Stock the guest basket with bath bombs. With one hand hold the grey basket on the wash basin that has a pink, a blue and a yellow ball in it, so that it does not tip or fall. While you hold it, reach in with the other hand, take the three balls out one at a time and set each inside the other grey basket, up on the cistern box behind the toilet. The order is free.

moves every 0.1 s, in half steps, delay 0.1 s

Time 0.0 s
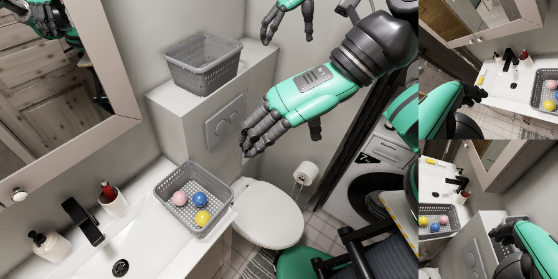C546 R550566402499600500400499494096t515488623i521606624m504606625r487607622l472604602e647557416 L527571315500600500600500506096t515512623i521394624m504394625r487393622l472396602e575549238

hold
R500506500e491520511 L500506500e490518502
R498518499e473554525 L498520499e475552507
R497536500e461584532 L497538500e464582511
R494550500e460596531 L494552500e463596513
R497554500e463590524 L497554500e467594514
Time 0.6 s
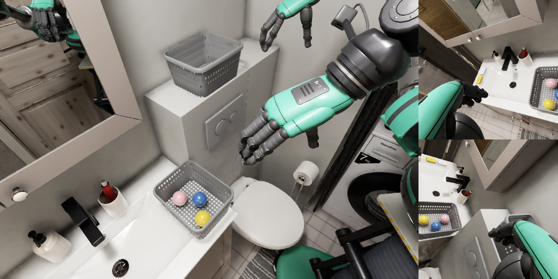C546 R550571402499600500400499494096t515488623i521606624m504606625r487607622l472604602e643567420 L527577315500600500600500506096t515512623i521394624m504394625r487393622l472396602e571558239

R500548500e468578515 L498548499e474582515
R503542497e470572511 L501542498498500499500e478576516
R504540498e470572511 L504542498e479576519
R503536500e468568509 L503536500e483564514
R502524501e468556506 L502522501500500500500e492540509
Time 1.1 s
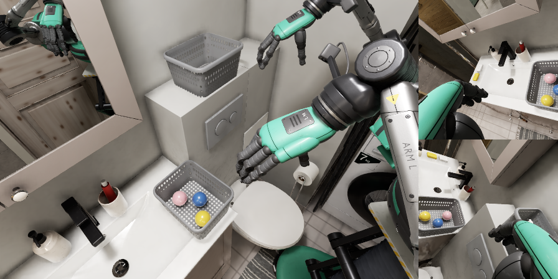C546 R550584402499600500400499494096t515488623i521606624m504606625r487607622l472604602e635589425 L527590315500600499600500506096t515512623i521394624m504394625r487393622l472396602e563581242

R503508500e475534505
L503498500
hold
R501500498
hold
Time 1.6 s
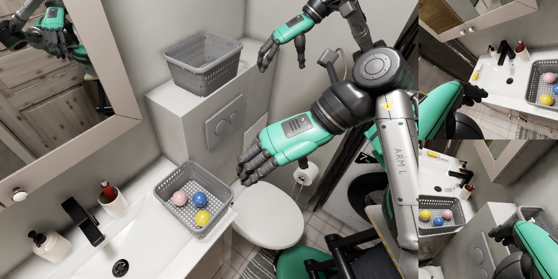C546 R550586402499600500400499494096t515488623i521606624m504606625r487607622l472604602e630597426 L528591315500600499600500506096t515512623i521394624m504394625r487393622l472396602e562585244

hold
Ri501500500r500495501
Rm501500500r500472499l501485506
Ri502500500m502500500r501440477l505454502
Rr502442452l507437477 L501500498
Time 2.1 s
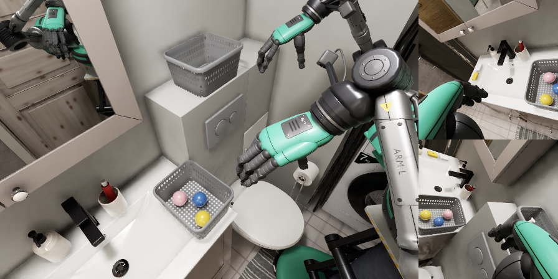C546 R550586402499600500400499494096t515488623i522605624m504606625r487587622l473595607e630597426 L527591315500600499600500506096t515512623i521394624m504394625r487393622l472396602e562586244

Rr505467448l506454454
Rr502492472l504483460
Rr500500489l501500478
Rr500501496
hold
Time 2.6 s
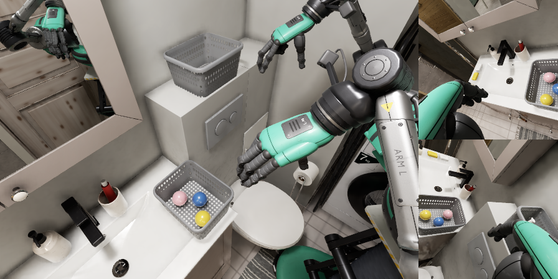C546 R550586402499600500400499494096t515488623i523606624m506606625r490540569l479539562e630597426 L527591315500600499600500506096t515512623i521394624m504394625r487393622l472396602e562586244

Rl500500499 Li501500500r500505501
Lm501500500r500528499l501515506
Li502500500m502500500r501560478l505546502
Lr502558452l507563477
Lr504533448l506546454
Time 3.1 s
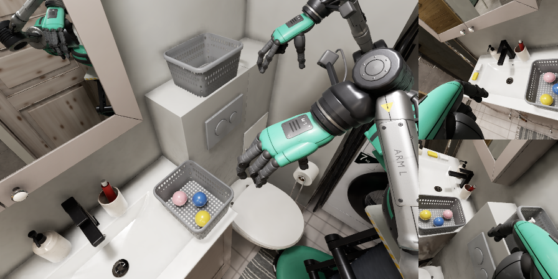C546 R550586402499600500400499494096t515488623i523606624m506606625r490541566l478539560e630597426 L527591315500600499600500506096t515512623i523395624m505394625r486442611l474429608e562586244

Lr502507467l504518458
Lr500500488l500500480
Lr500500498l500499494
R494506498500498500500t500504501i500493501m500496500 L496506502502502501500t500496501i500507501m500504500r500500499l500500497
R478524489500492503500t500510501i500487501m500490500 L486522504504508501500t500490501i500513501m500510500e499504480
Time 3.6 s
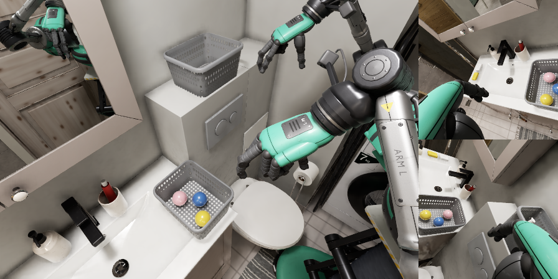C546 R550586402499600500400499494096t515488623i523605624m506606625r490541566l478539560e630597426 L527591315500600500600500506096t515512623i523395624m506394625r490460567l478461561e562586244

R460546479502484507500t500511501i501487501m500488500 L472542508507516504500t500489501i501514501m500512500e499504465
R443564471503478508500t500511500i501496500m500488500 L461558511510522504500t500487500i501511500m500512500e501508450
R431572467504476511500t500505500i500497500m500495500 L455570512512526505500t500488500i500511500m500512500e499516449
R425574464504476511500i500499500m500499500 L454574513512528505500t500487500i500511500m500512500e494536455
R425572464504478511500t500508501i500494500m500496500r500500498l501500498 L454576513513528503500t500487500i500510500m500512500e485564468
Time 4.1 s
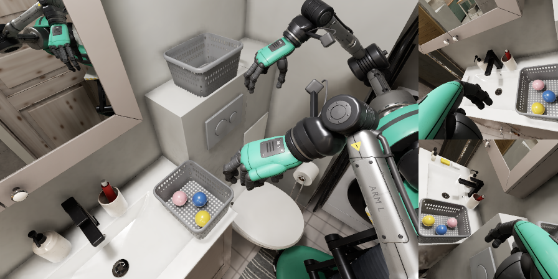C546 R537600396492600502403493478075t515502624i524592626m506592625r490541566l478539560e628600427 L519605318498600507599503489065t515494624i524415626m506412625r490460566l478461560e562588235

R424574463502478510500t500502500i500501500m501499500r500499500l501500500 L453576515513528503500t500495500i500505500m500506500
R421572463501478511500t500507500i500498500m500497500r500500499l500500499 L453576515513528506500t500497500i500503500m500505500
R421570463502480510500t500497500i500501500m500501500r500500501l500500501 L453576515513528506500t500497500i500502500m500503500
R421568460502482510500t500497500 L453574515512528505500t500496500i500503500
R419566459502482510500m500501500 L454574513512526505500t499500500i500501500
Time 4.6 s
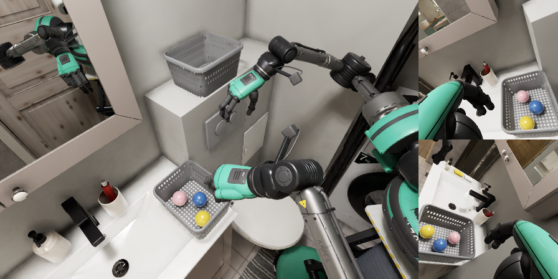C546 R516619386484599502410486459069t515506625i524589626m506590625r490540566l479539559e617607427 L507625322498598519593509464046t515484624i524424626m506423625r490460566l478461560e559604228

R417564462502484510500 L454576513512526505500t500499500
R417562462503486508500 L454578513512526505500
R416560459502486507500e426552470 L458580511512524505500
R415558458502486507500e428546464 L464582511510520504500e503548505
R414558459502486507500 L470584511509516502500e505544510
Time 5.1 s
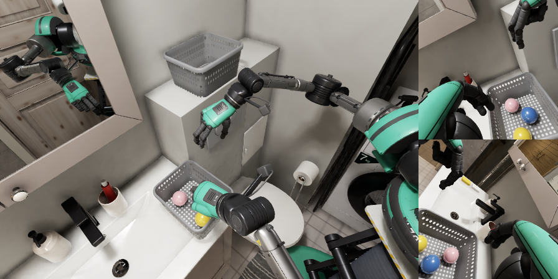C546 R494635375478597501418481446071t515503625i524590626m506590625r490540566l479539560e597622422 L496645326500596528582516445044t515483624i524424626m506423625r490460566l478461560e559620228

R414558459502486507500 L475582510507512504500e505542512
R415560461503488508500 L483582507506510502500
R418562460503488508500 L489574504
R422568464502488507500 L493560502e502518507
R431578472500490506500 L497542503
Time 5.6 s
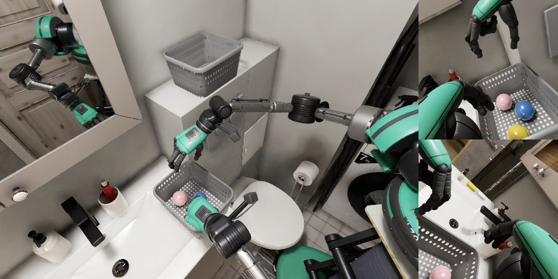C546 R471650364472596500426478436071t515503625i524590626m506590625r490540566l479539560e578632409 L491666329502594533576520438044t515483624i524424626m506423625r490460566l478461560e561631231

R445586484500494506500 L499524502
R464584493502496504500 L502510501500502500500
R479572500500498503500
R490554505
R496534505
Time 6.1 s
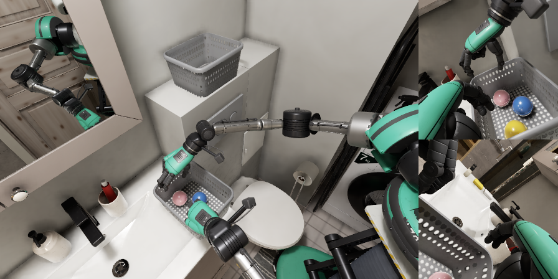C546 R460670361470595498430477432071t515503625i524590626m506590625r490540566l479539560e571640398 L490671329502594533576520438044t515483624i524424626m506423625r490460566l478461560e561632232

R499516502 L500500500
hold
hold
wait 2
L503528500t500499500i500502500m501502500
L507556501t500495500i500506500m501505500
